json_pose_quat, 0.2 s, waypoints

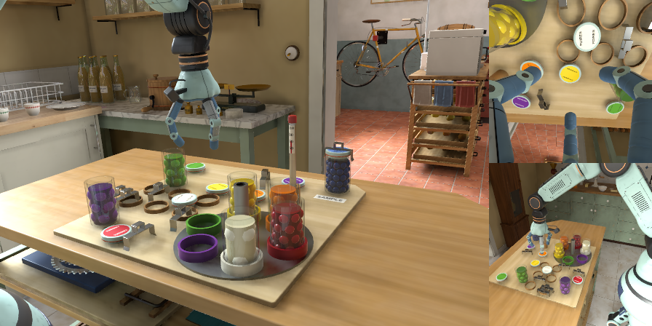R 545 24 157, 6 0 -100, 42 91 3, 81, tips 0 -49 146, 42 24 146, -42 24 147. Base. Camera -143 -511 366, 81 51 -30, 52 -85 -4
{"arm": {"position": [0.545, 0.024, 0.157], "rotation": [0.031, 0.217, 0.976, 0.007], "gripper": 0.081, "thumb": [0.000, -0.049, 0.146], "index": [0.042, 0.024, 0.146], "middle": [-0.042, 0.024, 0.147]}, "base": [0.000, 0.000, 0.000]}

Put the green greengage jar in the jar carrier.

{"arm": {"position": [0.566, 0.081, 0.150], "rotation": [0.018, 0.196, 0.980, 0.004], "index": [0.043, 0.025, 0.146], "middle": [-0.043, 0.025, 0.147]}}
